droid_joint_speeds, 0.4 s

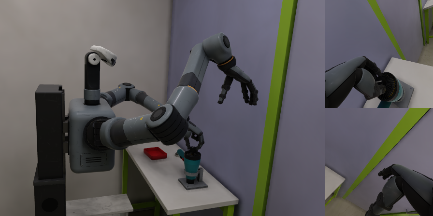R joints 90 85 -42 106 92 -98 44, 539 -276 524, 0 0 -100, 100 0 0, 96, tips 17 -13 122, 29 106 123, 6 107 125, -18 107 121. L joints 79 72 -78 126 63 -56 55, 559 87 207, 0 1 -100, -90 45 1, 23, tips 18 -27 123, 25 -67 124, 6 -66 124, -14 -43 56. Torso joints 615. Base. Camera -50 -1192 717, 31 92 -22, 95 -31 6

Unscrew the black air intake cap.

[0.01, -0.01, 0.00, -0.01, 0.00, -0.01, 0.00, 0.00, 0.000, 0.000, 0.000, 0.000, 0.000, 0.000, 0.000, 0.000, 0.000, 0.000, 0.000, 0.000, 0.17, -0.57, -0.07, -0.14, -0.22, -1.45, 2.04, 0.92, 0.000, 0.000, 0.000, 0.000, 0.000, 0.000, 0.000, 0.000, 0.000, 0.000, 0.000, 0.000, -0.003, 0.000, 0.000, 0.000]
